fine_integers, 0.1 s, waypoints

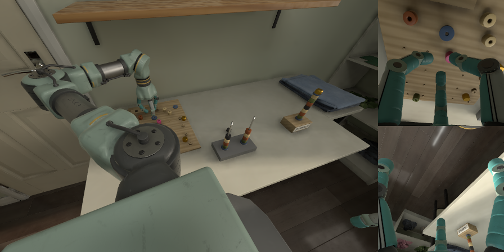R 450 -34 227, 0 0 -100, 0 100 0, 142, tips 0 -82 147, 71 41 147, -71 41 147. L 92 665 89, 1 -1 -100, 81 59 0, 29, tips 0 23 146, 19 -11 147, -20 -12 147. Base. Head 67 46. Camera 54 77 554, 27 64 -72, 92 -38 0
45029,-3406,22708,7,-31392,14,14210,0,-8182,14668,7071,4082,14673,-7070,4080,14674,9153,66488,8949,14192,27915,-35,2915,0,2268,14637,1927,-1101,14680,-1965,-1167,14662,0,0,0,11769,7991

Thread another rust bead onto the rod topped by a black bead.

45100,-3363,22676,10,-31404,3,14210,0,-8180,14669,7068,4079,14675,-7068,4079,14675,3575,71355,6447,14419,27913,46,2815,0,2216,14633,1940,-1099,14676,-2018,-1150,14664,52,35,2,11588,7994
